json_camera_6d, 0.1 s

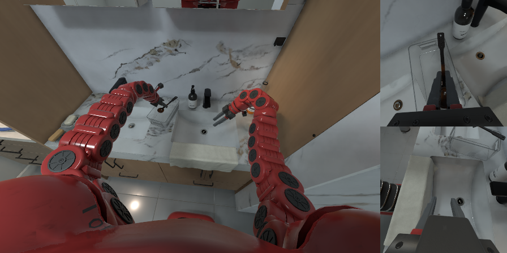R 155 -29 785, -56 47 68, 11 -78 62, 36. L -173 -143 876, 26 17 95, 85 42 -31, 8. Camera 736, 0 -62 -79
{"right": {"position": [0.155, -0.029, 0.785], "rotation": [-0.819, -0.422, -0.388, 0.107, -0.777, 0.620], "gripper": 0.036}, "left": {"position": [-0.173, -0.143, 0.876], "rotation": [0.456, -0.889, 0.037, 0.851, 0.424, -0.309], "gripper": 0.008}}

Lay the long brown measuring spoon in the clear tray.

{"right": {"position": [0.155, -0.029, 0.786], "rotation": [-0.819, -0.422, -0.388, 0.107, -0.777, 0.620], "gripper": 0.036}, "left": {"position": [-0.198, -0.144, 0.884], "rotation": [0.242, -0.965, 0.103, 0.961, 0.223, -0.166], "gripper": 0.000}}
